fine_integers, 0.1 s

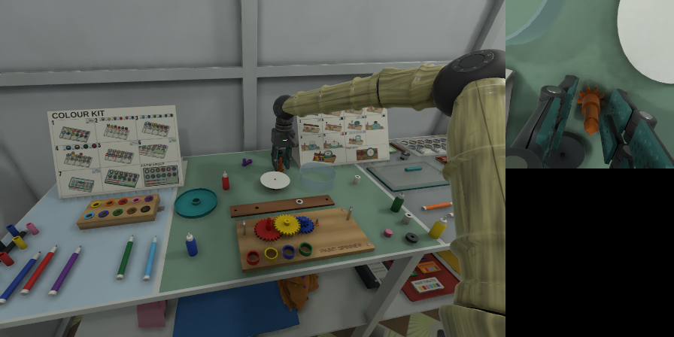R 864 -297 836, 0 0 -100, 4 100 0, 36. Base. Camera 137 -20 1305, 82 -18 -54, -21 -98 0
86449,-29651,83634,670,31365,-21,3571,0,0,0

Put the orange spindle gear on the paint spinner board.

86591,-29622,83685,680,31363,-14,0,9,2,3
